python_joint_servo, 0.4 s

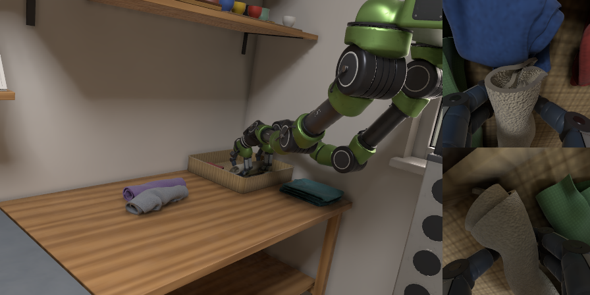R joints 9 26 76 -9 -54 -163, 720 -332 35, 16 0 -99, -91 38 -15, 13, tips 0 -14 145, 12 15 147, -12 17 146. L joints -34 47 39 -28 -42 -128, 719 -177 36, 16 -19 -97, 99 3 16, 14, tips 0 15 145, 12 -15 146, -12 -16 147. Torso joints 588. Base. Camera -291 1149 533, 63 -74 -23, -73 -67 13
right.servo_j([0.156, 0.461, 1.325, -0.158, -0.949, -2.852])
right.gripper.move(0.013)
right.move_thumb(0.000, -0.014, 0.145)
right.move_index(0.012, 0.015, 0.147)
right.move_middle(-0.012, 0.017, 0.146)
left.servo_j([-0.592, 0.821, 0.686, -0.496, -0.737, -2.225])
left.gripper.move(0.014)
left.move_thumb(0.000, 0.015, 0.145)
left.move_index(0.012, -0.015, 0.146)
left.move_middle(-0.012, -0.016, 0.147)
torso.move(0.588)
base.move(0.000, 0.000, 0.000)

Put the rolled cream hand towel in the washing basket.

right.servo_j([0.156, 0.462, 1.320, -0.158, -0.947, -2.853])
right.gripper.move(0.015)
right.move_thumb(0.000, -0.019, 0.146)
right.move_index(0.012, 0.018, 0.147)
right.move_middle(-0.012, 0.019, 0.146)
left.servo_j([-0.589, 0.838, 0.650, -0.493, -0.728, -2.225])
left.gripper.move(0.017)
left.move_thumb(0.000, 0.019, 0.145)
left.move_index(0.012, -0.018, 0.146)
left.move_middle(-0.012, -0.019, 0.146)
